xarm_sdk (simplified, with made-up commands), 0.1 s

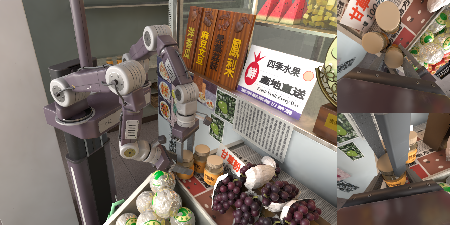R 455 -19 51, 53 64 -56, 77 -63 0, 70. L 454 -20 107, 0 3 -100, -10 -99 -3, 59. Camera 796 -701 699, -46 75 -47, 85 53 0
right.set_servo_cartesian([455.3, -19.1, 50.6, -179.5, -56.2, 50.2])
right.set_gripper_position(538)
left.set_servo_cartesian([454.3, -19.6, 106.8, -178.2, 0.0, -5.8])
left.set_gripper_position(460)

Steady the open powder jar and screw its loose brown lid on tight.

right.set_servo_cartesian([454.6, -18.4, 51.1, -179.8, -56.3, 51.6])
right.set_gripper_position(470)
left.set_servo_cartesian([454.5, -19.9, 104.0, -177.9, -0.1, -8.3])
left.set_gripper_position(384)
